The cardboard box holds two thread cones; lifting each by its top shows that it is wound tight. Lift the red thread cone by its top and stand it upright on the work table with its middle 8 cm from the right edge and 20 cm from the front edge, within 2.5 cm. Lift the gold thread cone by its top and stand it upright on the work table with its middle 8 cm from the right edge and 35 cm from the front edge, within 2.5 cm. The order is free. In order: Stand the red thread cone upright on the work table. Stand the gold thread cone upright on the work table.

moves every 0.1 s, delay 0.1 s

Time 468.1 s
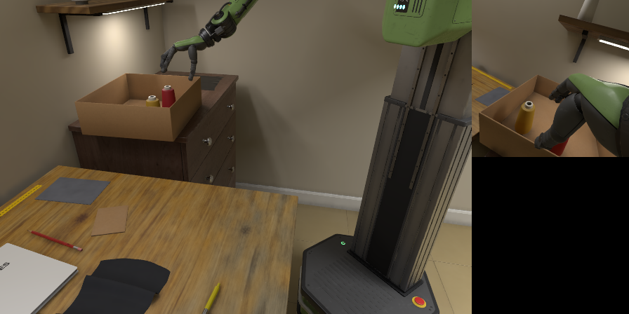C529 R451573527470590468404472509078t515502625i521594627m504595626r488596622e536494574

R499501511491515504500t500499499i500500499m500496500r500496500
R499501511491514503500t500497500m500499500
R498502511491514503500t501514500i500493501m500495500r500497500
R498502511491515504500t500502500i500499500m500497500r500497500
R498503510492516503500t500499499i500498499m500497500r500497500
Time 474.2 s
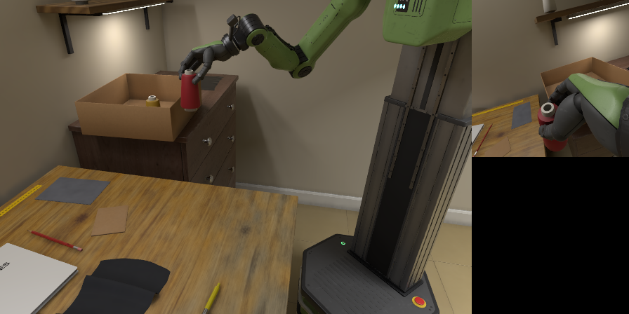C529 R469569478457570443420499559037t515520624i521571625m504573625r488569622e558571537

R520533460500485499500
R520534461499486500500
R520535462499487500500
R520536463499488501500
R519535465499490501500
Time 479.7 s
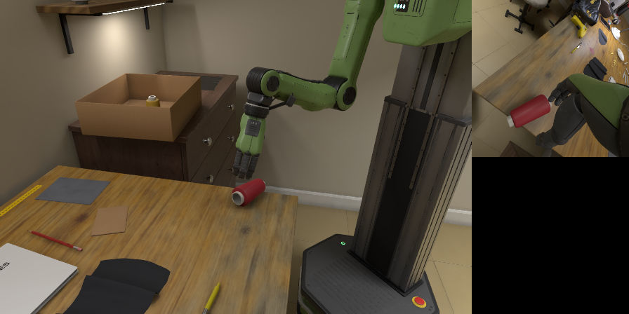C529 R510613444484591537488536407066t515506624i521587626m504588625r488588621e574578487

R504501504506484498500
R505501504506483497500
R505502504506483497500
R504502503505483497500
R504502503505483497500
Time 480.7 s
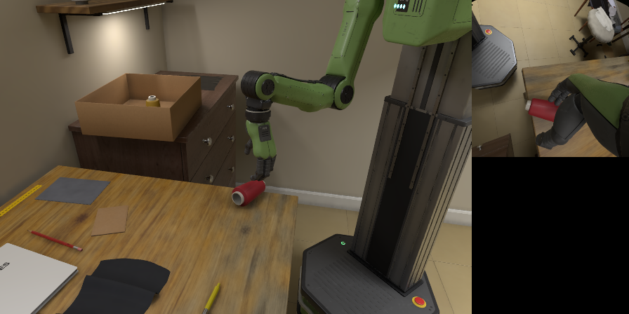C529 R513615449468586540546550427066t515506624i521587626m504588625r488588621e571576485

R502504503502488497500
R502503502502490497500
R501502501501492498500
R501502501501494498500
R501502501501496499500
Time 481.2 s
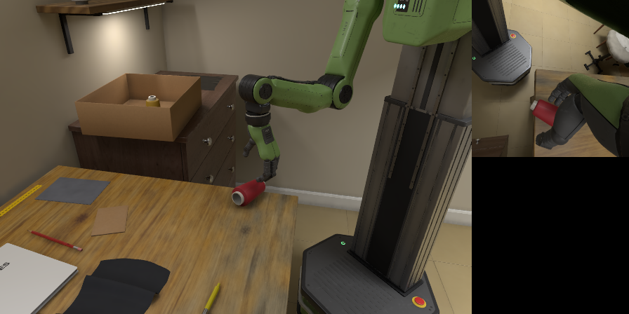C529 R514617450465587536563550441066t515506624i521587626m504588625r488588621e570576484

hold
hold
R502507500500499500500t500501500m500499500r500499500
R504514500t500505500
R504520499500499500500t500509500i500497500m500498500
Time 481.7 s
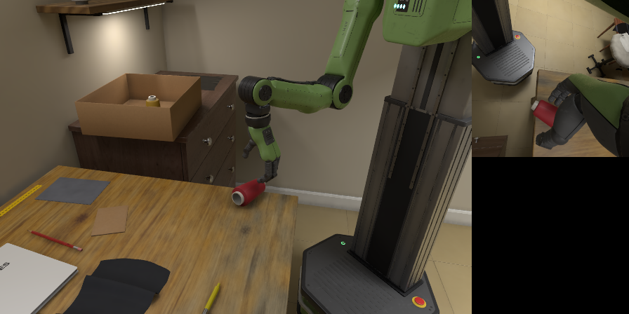C529 R515620450464587534567550444065t515507624i521587626m504587625r488588621e571576484

R503522498499499501500t500502500i500500499m500499500r500499500
R502521498499499501500t500497500i500499500m500499500
R502518498499499501500
R501514499499499501500
R501511499
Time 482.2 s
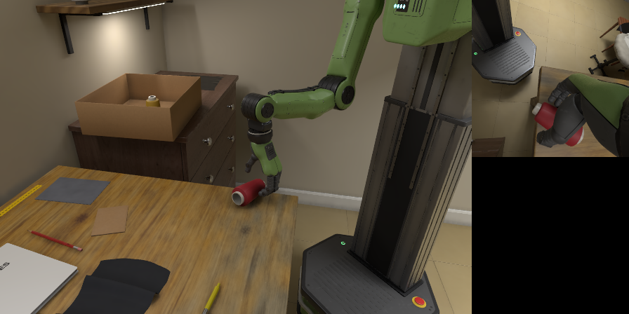C529 R516631449463587533567550445062t515508624i521585626m504586625r488587621e573577485

R501507499
R501504499
hold
hold
hold
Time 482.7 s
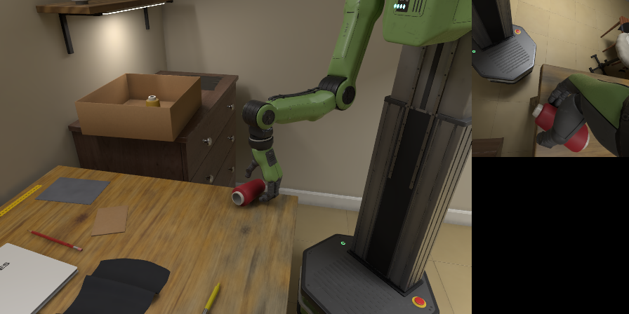C529 R516633449462587532567550445062t515508624i521585626m504586625r488587621e573577485

R500501500t500505500i500497500m500495500r500495500
hold
R500501500t500505500i500496500m500495500r500495500
R500502500t500505500i500496500m500495500r500495500
R500502500500499501500i500495500m500495500r500495500
R500502500t500504500i500495500m500495500r500495500
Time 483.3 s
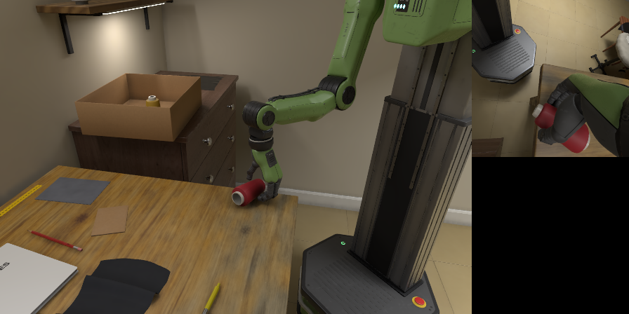C529 R516634449462587532567550445049t515515624i521579626m504578625r488579621e573577485

Rt500499500i500499500m500499500
R500501500500500500500t500507499i500495499m500498499
Rt501518497i500490498m500495499r500494500
Rt502528494i500485497m500492498
Rt502527493i500486497m500492498r500496499
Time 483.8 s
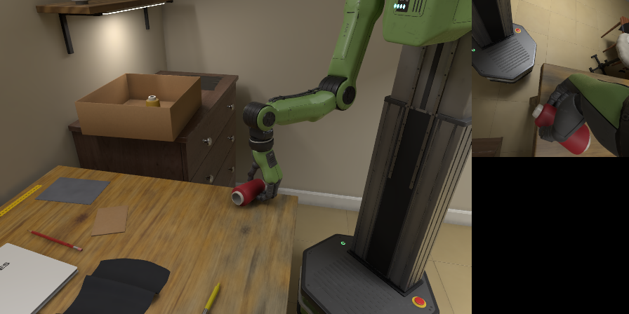C529 R516635449461587532567550445040t516519624i521573625m504574625r487574622e573577486

Rt502528492i500484496m500491498r500495499
Rt501528492
hold
hold
R500500500500502501500
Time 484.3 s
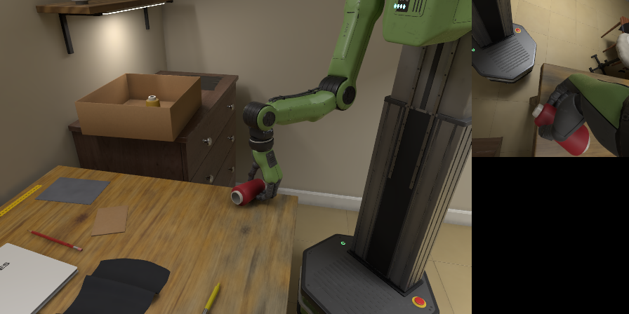C529 R516634449461587532567550445039t516519624i521573625m504573625r487574622e573577486

R499499500499505502500
R499498500498508503500
R499496499498510503500
R500495499497513504500
R499495498495516505500
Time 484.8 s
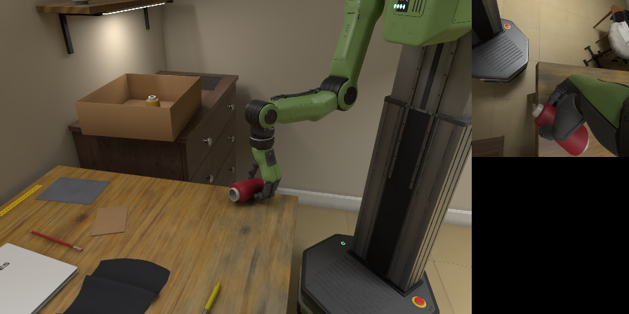C529 R516633449462586535554551433039t516520624i521573625m504573625r487574622e576578487

R498494498494519506500
R497493498493520506500t499528492i499485497m501491498r501495499
R497493498492521506500
R497493498491521505500
R497493498491520505500
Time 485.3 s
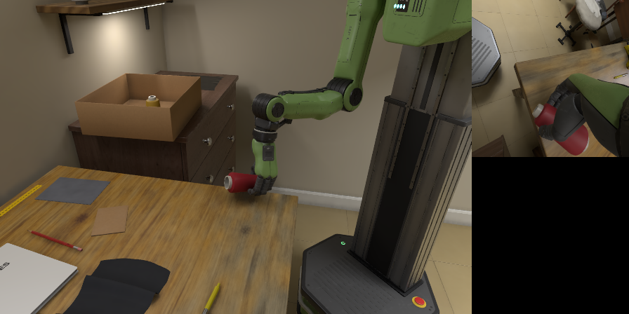C529 R515630448467587536519544412039t516520624i521573625m504573625r488574622e581580491

R496494497490520505500
R495494497489520505500
R495494497489520504500
R495494497488519504500
R495494497487519504500
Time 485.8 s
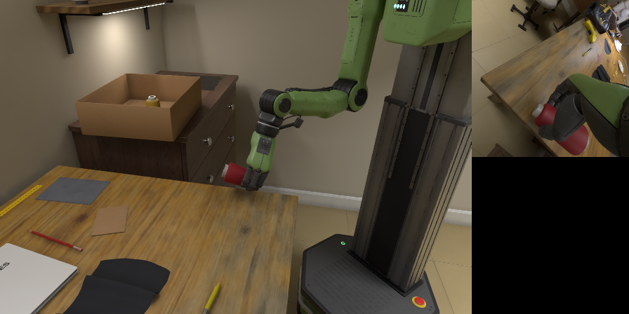C529 R513627446472591530485527405039t516520624i521573625m504573625r488574622e585581494

R494494497486519503500
R494494497486518503500
R494494498485518502500
R494494498485517502500
R494494498484517502500
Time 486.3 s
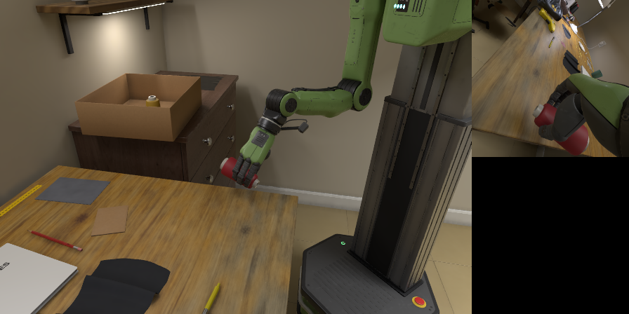C529 R509624443476596512449498414039t516520624i521573625m504573625r488574622e591582499

R494495498484516501500
R494495498483516501500
R494495499482515501500
R494494500482514500500
R494494500482514500500
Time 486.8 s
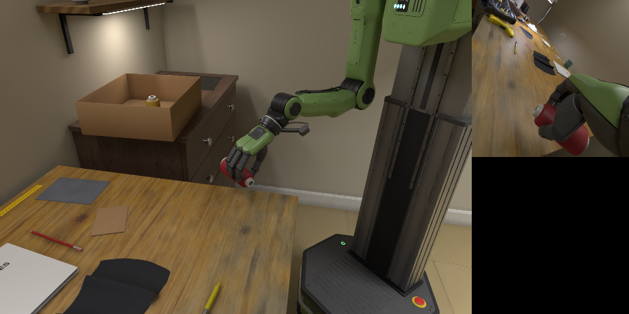C529 R506621441475596491428475435039t516520624i520573625m504573625r488574622e595583503

R493495500481513500500
R493495500480512499500
R494495500480512499500
R494495500479511499500
R494496500479510498500
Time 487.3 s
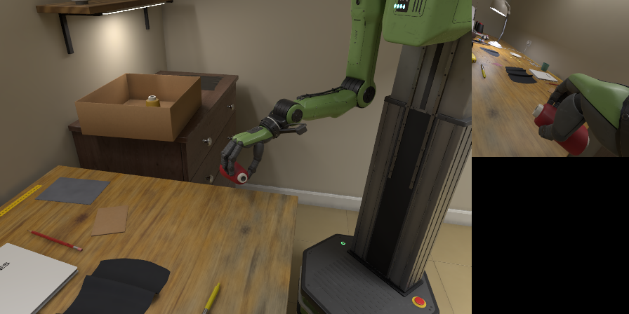C529 R503618440471588462416458467039t516520624i520573625m504573625r488574622e597583508

R494496501479509498500
R494496501479508498500
R494496501478507498500
R494496501478506497500
R494497501478505497500
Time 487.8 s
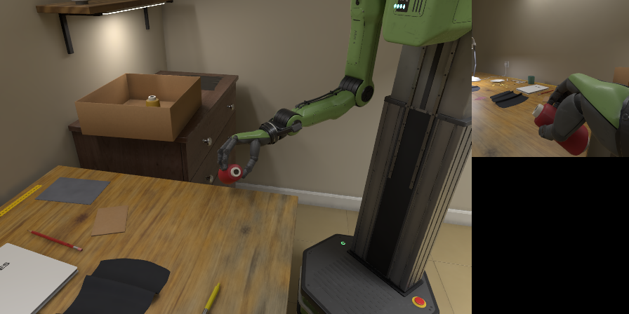C529 R499615439466568435411455499039t515520624i520573625m504573625r488574622e597583512

R494498501477505497500t498528492i500485497
R495499501477504496500
R495499501477503496500
R495500501477502496500
R496501501478502495500
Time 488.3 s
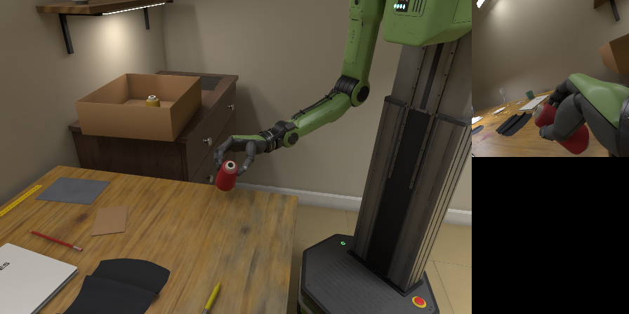C529 R496613439464534413409468525039t514519624i521572625m504573625r488574622e592583512

R496502500480501495500
R497503500482500495500
R497503500484500495500t501529492
R498503501486500496500
R498503500488500496500
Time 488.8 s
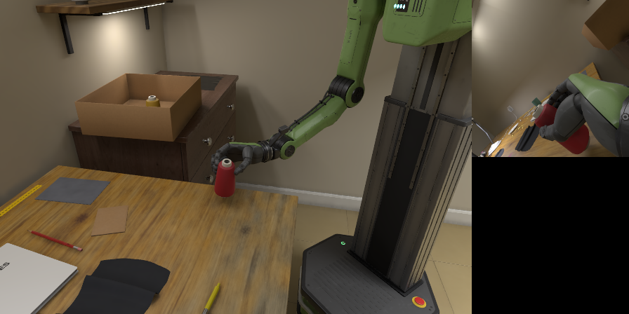C529 R494614439465509407407485533039t514519624i521572625m504573625r488574622e588583510

R499503500490500496500
R499502500492500497500
hold
R500501500499500500500
R500500500
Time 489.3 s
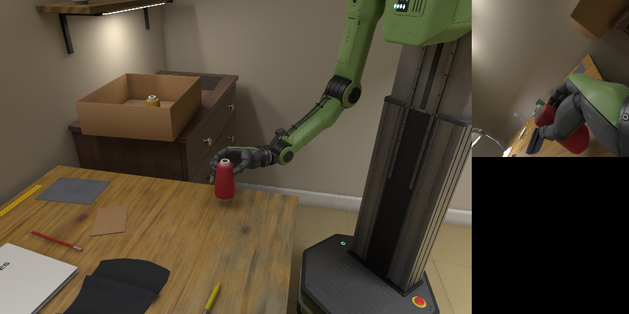C529 R494614439466497406406494534039t514519624i521572625m504573625r488574622e585583508

hold
hold
R500500500498500499500t502529492i500486497m500491497r500495499
R500501500497500499500
hold
hold
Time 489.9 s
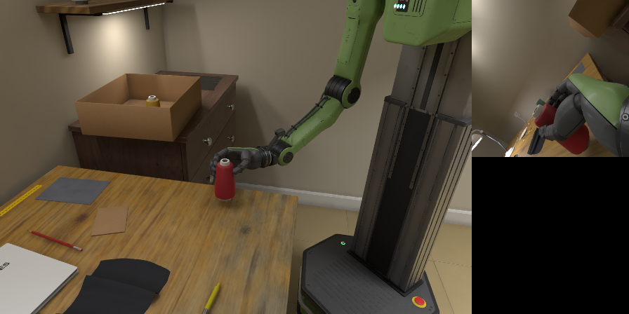C529 R493614439466495406406496534039t514519624i521572625m504573625r488574622e585583507

hold
R500503500
R499506500
R498508500
R498510500501500499500
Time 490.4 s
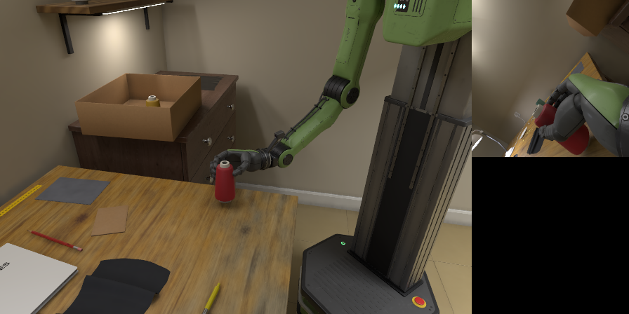C529 R493616439466494406406496534039t515519624i521572625m504573625r487574622e584583507

R499509500
R500507500501500500500
R500504500
R500503500
hold
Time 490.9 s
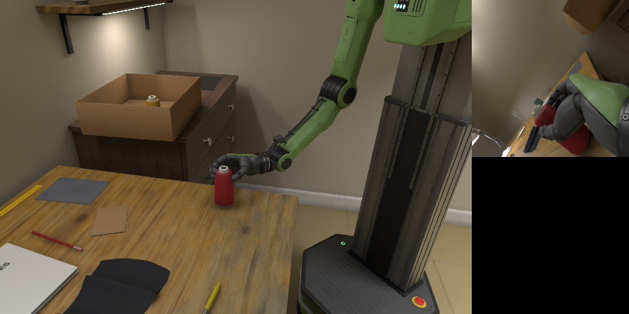C529 R493620439466496406406496534039t515519624i521572625m504573625r487574622e581582505

hold
Rt501522495i499489498m500493499r500497499
R500501500t500508499i500496500m500498500r500499500
Rt500499500i500501500m500501500r500501500
Rt500498500i500502500m500502500r500502500
Rt500497500i500503500m500503500r500504500
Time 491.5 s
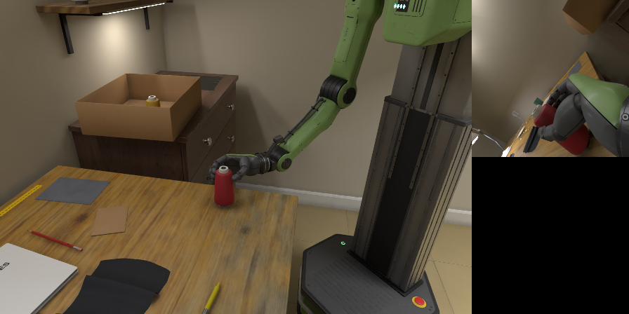C529 R493620439466496406406496534043t516517625i521574626m504575625r488575622e581582505

Rt500497500i500504500m500504500r500504500
Rt499494500i500506500m500505500r500505500
Rt499496500m500504500r500504500
Rt499498500
R500498500i500502500m500502500
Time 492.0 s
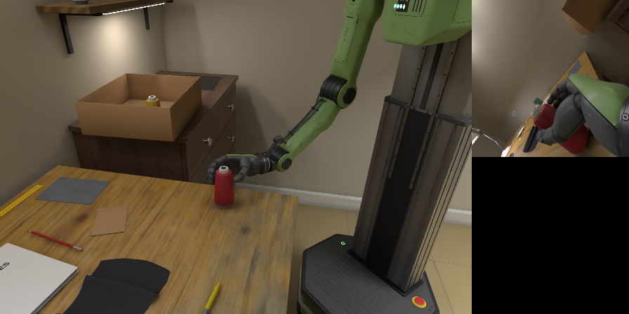C529 R493620439466496406406496534054t515511625i521581626m504581626r488582622e581582505

R501495501
R501491503r500501500
R501486505
R499481508501500499500t500499500i500501500m500501500r500501500
R497477512503500498500r500501500
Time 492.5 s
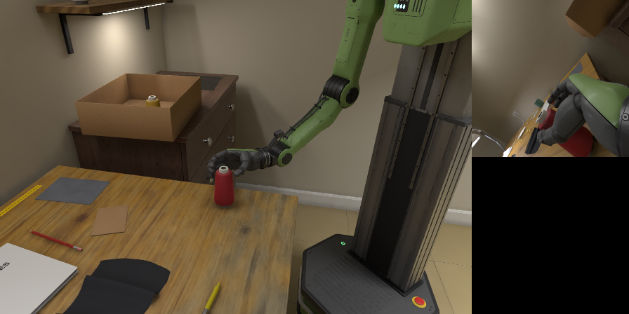C529 R493615441466496406406496534056t515511625i521582626m504582626r487583622e584583508

R494473516504499498500m500501500r500501500
R490471521506499498500r500501500
R486471524508499497500i500501500m500501500r500501500
R483471526509499497500t500499500
R481470527510500497500i500501500m500501500r500501500
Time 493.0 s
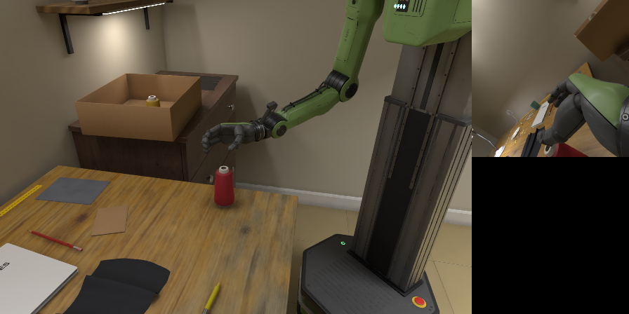C529 R488601452467509406406497533058t515510625i521583626m504583625r487584622e588582523

R478470528511501496500m500501500
R476470530512502496500t500499500i500501500m500501500r500501500
R474470531513503497500m500501500r500501500
R473471533513505497500t500499500i500502500m500501500r500501500
R471472534513507497500m500501500r500501500
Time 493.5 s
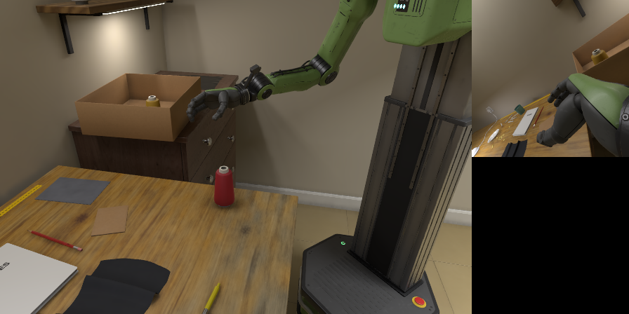C529 R476585469465532412407496535060t515509625i521584626m504585625r487585622e576574544

R470474535513509497500t500498500m500501500r500501500
R470478536512511498500m500501500r500501500
R469483538511512498500m500501500r500501500
R468489539510513498500
R468494539509514497500
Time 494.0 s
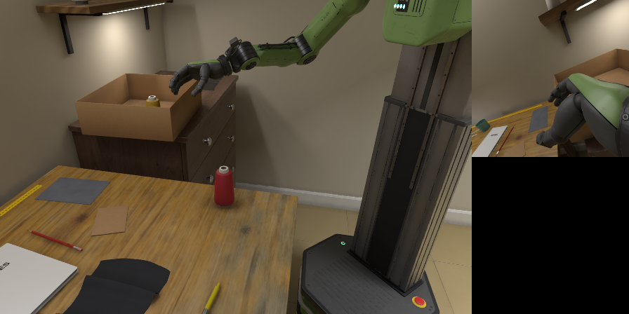C529 R458574492451554431416490553063t515508625i521586626m504586625r487586621e558558560

R468500538507514497500
R470504535505513497500
R474506532503512497500
R478506527502510497500
R482506522502508498500
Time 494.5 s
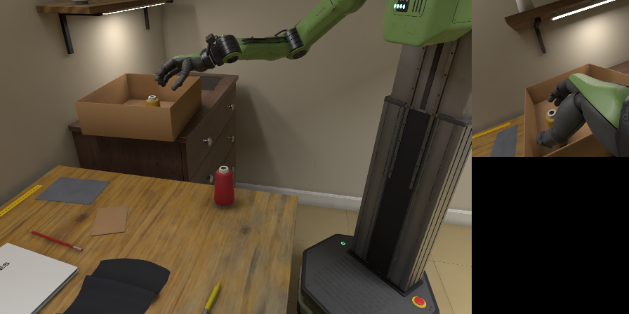C529 R444577510441562448428490569063t515507625i521586626m504586625r487586621e552555559

R485505518501506498500
R489504514501505498500
R493502509501504499500
hold
hold
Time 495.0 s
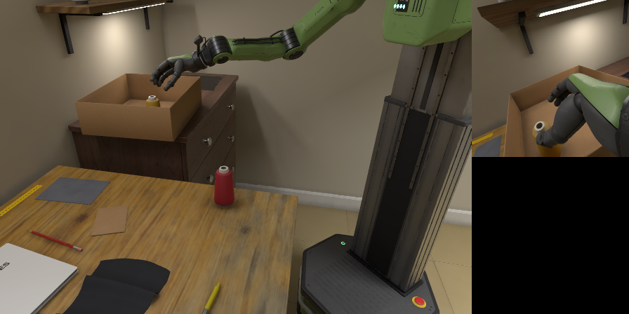C529 R437580518438564455435490575063t515507625i521586626m504586625r487586621e549555556

R500499500500500500500
hold
R499503498t500501500m500499500r500498500
R496509495499500499500t501508500i499496500m500497500
R493515493497500498500t501500500i500501500m500499500r500497500
R489519490497500498500t500506500i500496500m500497500
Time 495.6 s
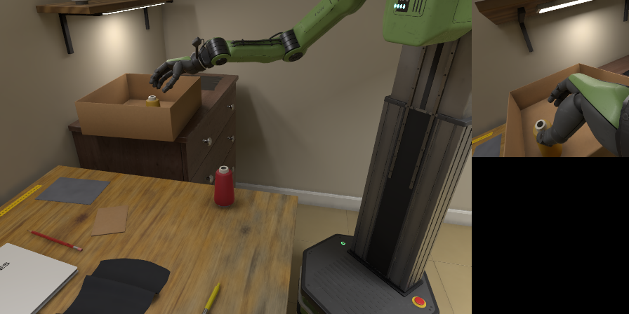C529 R436582516439565454435492575058t515511625i521584626m504584625r487585621e548556554

R488520490497500498500t500500499i500498500m500498500
R490518491497500498500t500507500i500497500
R494515494498501498500t500501500i500498500m500498500r500498500
R496513496499501498500t500506500i500497500m500497500
R498511498499500499500t500501500r500498500
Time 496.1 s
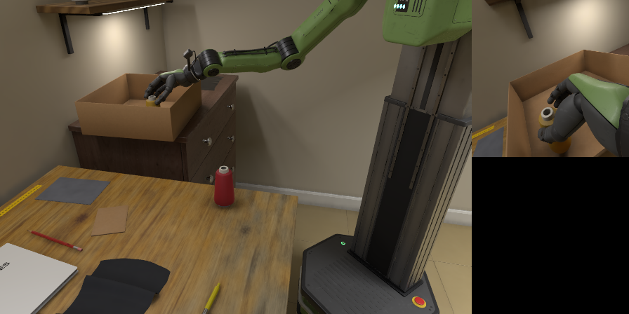C529 R431592512442565451435499576051t515515625i521581626m504581625r487582622e545561543

R498507499499500499500t500504500i500495500m500495500r500495500
R499504499t500504500i500495500m500495500r500495500
Ri500494500m500495500r500495500
Rt500499500i500494500m500500499r500495500
Ri500494500r500495500
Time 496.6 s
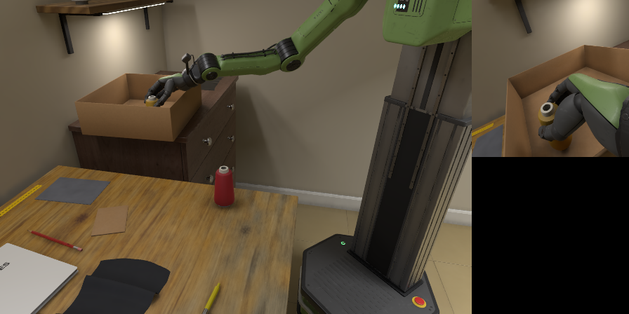C529 R431595511442565450435500576042t516518625i521573626m504577625r487575622e545561541

Rt500504499i500497499m500498499r500493500
Rt500515498i500494499m500495500
Rt501523495i499490497m500493499r500497500
Rt501525494i499488497m500493499r500497499
Ri499487497m500492498r501496499
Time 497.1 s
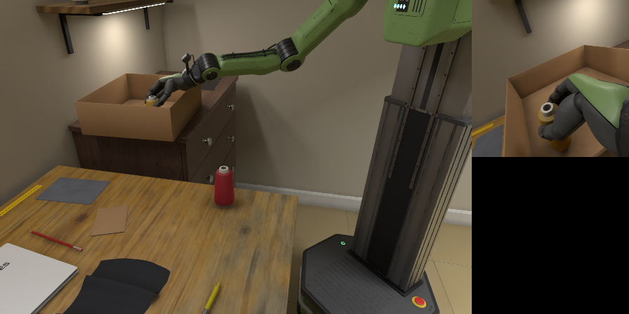C529 R431595511442565450435500576038t516520624i521571625m504575625r487571622e545561541

R500497500i500486497
R500491499500501500500
R500482497500502500500t500523494
R501473496501502500500
R503464494501503501500
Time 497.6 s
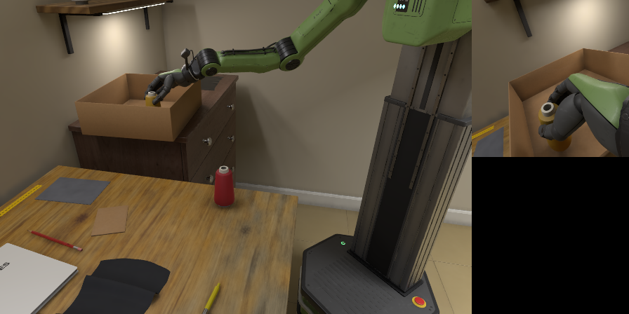C529 R431590511441565452436500577038t516520624i521571626m504575625r488570622e544561541

R504455492501503501500
R505452488501503501500
R507452482501501501500
R508457473501499500500
R509468462500495500500
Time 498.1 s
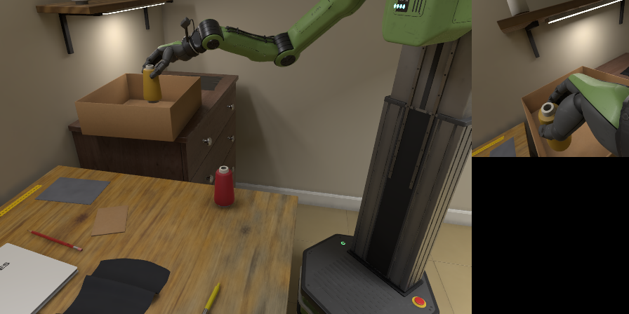C529 R433565504438565456440497580037t516521624i521571626m504575625r488571622e541557542

R509483454499491500500
R509497450499489500500
R509508450498488499500
R509517451499487499500
R509523453499487500500
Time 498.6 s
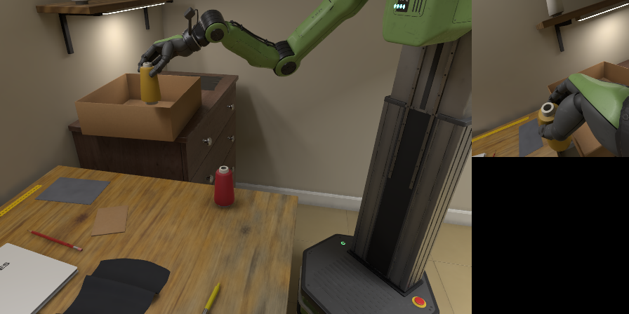C529 R439563476450565443425499566037t516521624i521571626m504575625r488570622e540563524

R510526455498488500500t499523494i499487497m501492498r500496499
R511530457499489500500
R511533459499490500500
R511536462499491500500
R512539466499491500500
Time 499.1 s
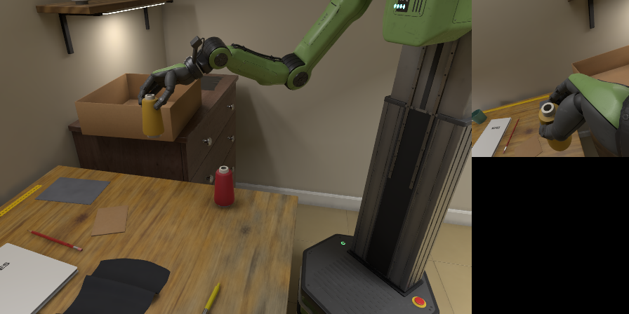C529 R444578455461564433414501550037t515521624i521571625m504575625r487571622e545568512

R514541473499493500500
R515542481500494500500
R514541489500495500500
R513538496501496500500
R511532500
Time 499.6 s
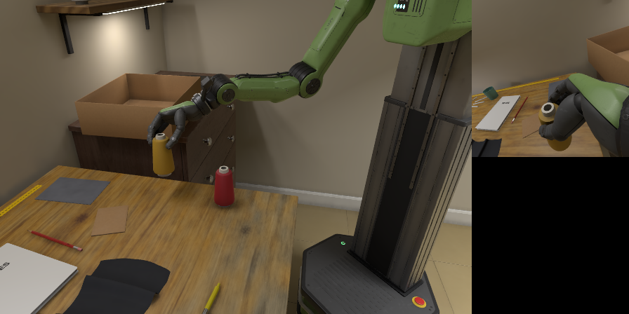C529 R452600444470564429408501540037t515521624i521571625m504575625r487571622e553573505

R509526501501498500500
R507520502
R505514502501499500500
R503509502
hold
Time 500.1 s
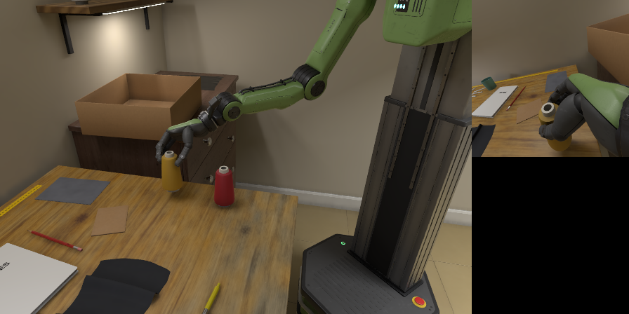C529 R455612445472565429407500537037t515521624i521571625m504575625r487571622e557575505

hold
hold
hold
R500505500
R500511499501499500500
R501513499
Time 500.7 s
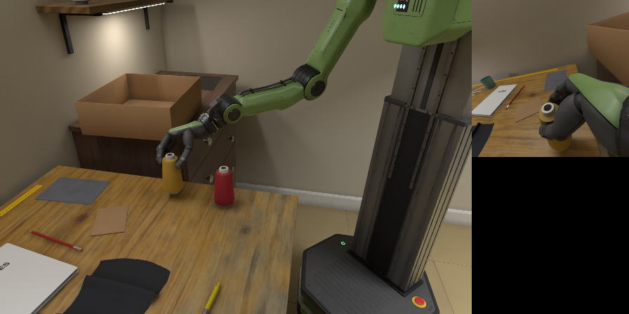C529 R456615445472565430407500536037t515521624i521571625m504575625r487571622e556575505

R500510499501499500500
R500507500501499500500
R500505500
hold
hold
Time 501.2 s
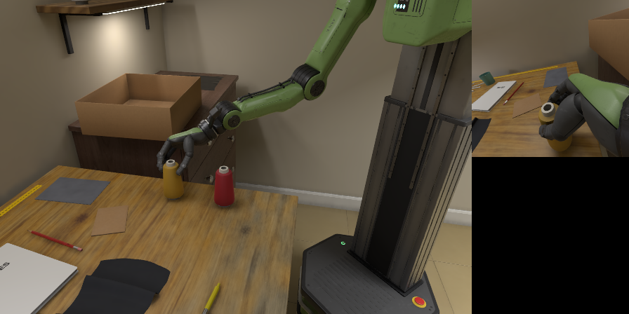C529 R456618444473566430406499535037t516521624i521571625m504575625r487571622e556574504

Rt500517496i500491498m500493498r501496499
Rt500506499i500497499m500498499r500499500
Rt500499500i500501500m500501500r500501500
Rt500498500i500502500m500503500r500503500
Rt499498500i500503500m500504500r500504500
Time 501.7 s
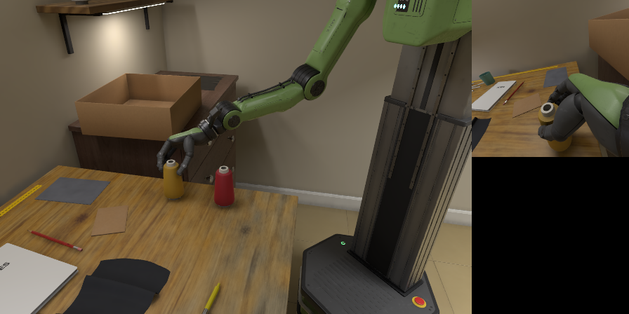C529 R456619445473566430406499535042t516518624i521572625m504577625r487572622e556574504

Rt499497500i500504500m500504500r500505500
Rt499495500i500508500m500503500r500508500
Rt499496500i500506500m500501500r500506500
hold
hold
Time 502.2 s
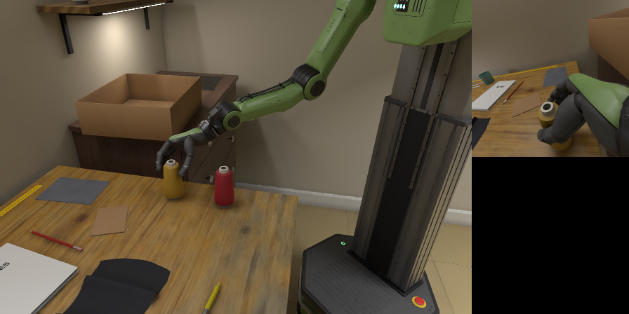C529 R456619445473566430406499535052t515513624i521580625m504580625r487581622e556574504

R500499500500500501500t500498500i500503500m500503500r500503500
R500495500500499503500
R500489500501498504500t500497500i500503500m500503500r500503500
R501481500501497506500t500496500i500503500m500503500r500503500
R502474502500497508500t500496500i500503500m500503500r500504500
R505471508499499507500t500496500i500504500m500504500r500504500
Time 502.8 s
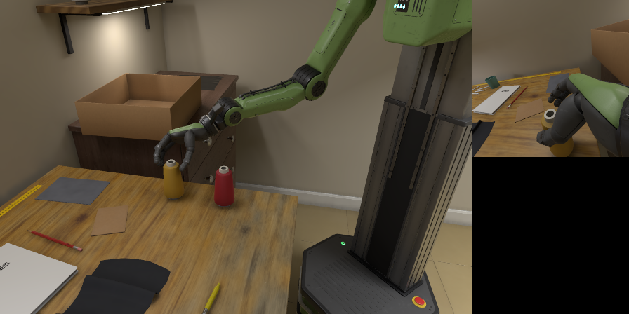C529 R456611445469564430406490532062t515508624i521585625m504585625r487586622e558576507

R507469515498500505500t500496500i500504500m500504500r500504500
R509473522498501504500t500495500i500505500m500505500r500504500
R509477526498502503500r500503500
R508482524499502502500t500495500i500504500m500504500r500505500
R507486520t500496500i500504500m500504500
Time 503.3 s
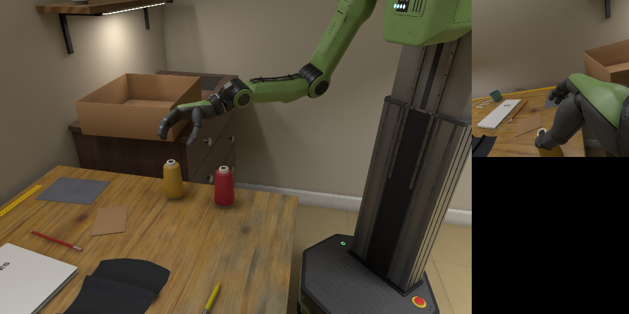C529 R459598455464560429407485534073t515503624i521591626m504591625r487591622e563577518

R506490515500501501500t500495500i500505500m500505500r500505500
R504493510
R501496505
hold
R500500500
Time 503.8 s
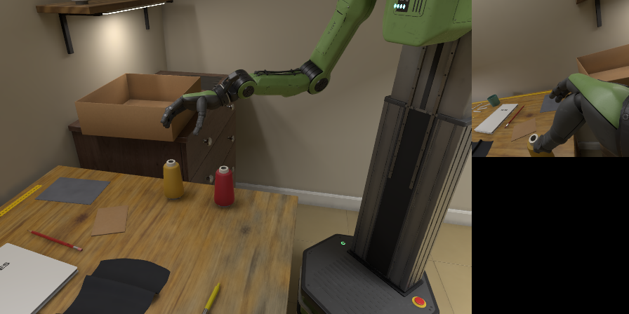C529 R461594462462560429408483535084t515497624i521597626m504596625r487597622e564577527

hold
hold
hold
hold
hold
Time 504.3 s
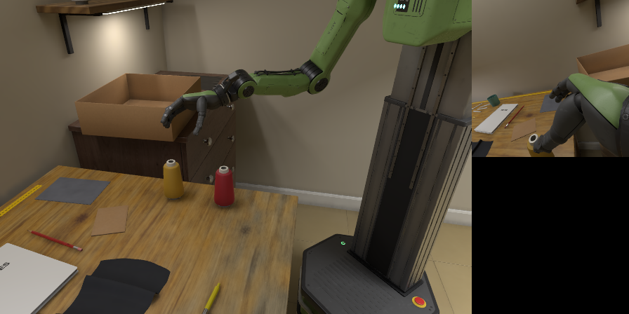C529 R461594462462560429408483535084t515497624i521597626m504596625r487597622e564577527

hold
